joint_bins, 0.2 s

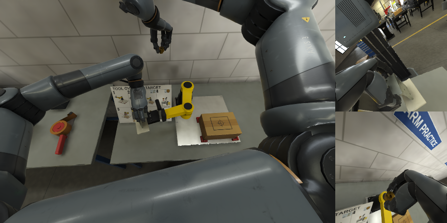R joints 101 43 -80 71 -111 100 -83, 646 -101 538, 0 0 -100, 60 -80 0, 22, tips 16 25 124, 25 63 125, 6 63 124, -14 43 57. L joints 70 42 -68 100 116 -101 -101, 427 58 350, -3 5 -100, 100 6 -2, 58, tips 17 -9 124, 27 -83 125, 6 -83 125, -14 -43 56. Torso joints 826. Base. Head -13 58. Camera 118 -14 826, 52 -12 -85, -22 -98 0

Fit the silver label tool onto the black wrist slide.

128 128 128 128 128 128 128 17 128 128 128 128 128 128 128 128 128 128 128 128 128 128 128 129 128 128 128 114 128 128 128 128 128 128 128 128 128 128 128 128 128 128 128 128 128 128
